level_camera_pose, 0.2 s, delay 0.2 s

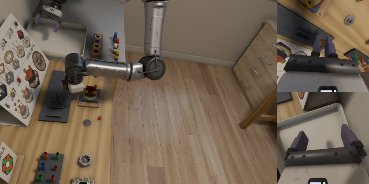R -344 729 1085, -24 68 -69, -97 -19 15, 94. L -109 753 638, 0 100 0, 46 0 -89, 15. Base. Camera 1657, 17 71 68, 97 -23 0
R414682521476568431403481515094 L473688409500600500546500411015 B500500500

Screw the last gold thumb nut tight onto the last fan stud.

L476689418500600500598500480010
